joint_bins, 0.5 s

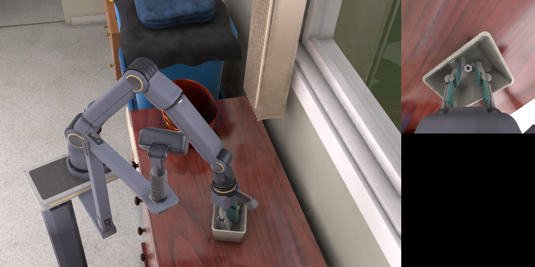R joints 51 33 -5 104 -1 32 -163, 367 -389 28, 7 -20 -98, -95 -32 0, 30. Camera -183 -1033 1203, 40 59 -70, 84 -54 3

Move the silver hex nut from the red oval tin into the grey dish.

127 104 129 123 125 156 129 81
